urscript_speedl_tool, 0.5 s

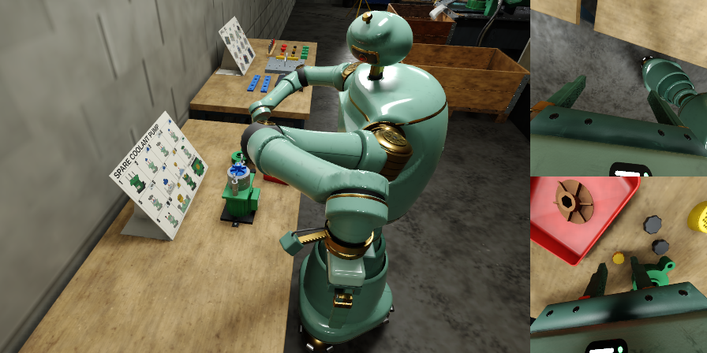R -13 799 1151, 0 100 0, -81 0 -59, 42. L 126 493 308, 0 100 0, 10 0 99, 110. Base. Camera 853, 1 63 78, 100 -2 0

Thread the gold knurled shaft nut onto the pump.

speedl(in_tool([0.000, 0.000, 0.064, 0.00, 0.00, 0.00]), a=5) # right
rq_move(159) # right
speedl(in_tool([0.000, 0.000, 0.000, 0.00, 0.00, 0.00]), a=5) # left
rq_move(0) # left
set_base([0.000, 0.000, 0.000])
